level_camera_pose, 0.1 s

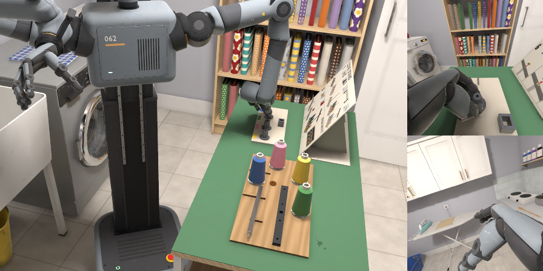R -316 424 818, 56 55 -62, -67 -14 -73, 96, tips 17 -13 122, 29 106 123, 6 107 125, -18 107 121. L 320 869 1556, 53 84 7, 12 1 -99, 16, tips 17 -30 123, 25 -63 125, 6 -61 124, -14 -43 57. Base. Camera 916, 2 54 84, 100 -4 0
R421606455556555438433486427096t500500500i500500500m500500500r500500500 L580717639553584507512501401016t500500500i500500500m500500500r500500500 B500500500

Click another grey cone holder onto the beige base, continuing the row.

L580720639553585507512501401001t503478492i499513496m500510496
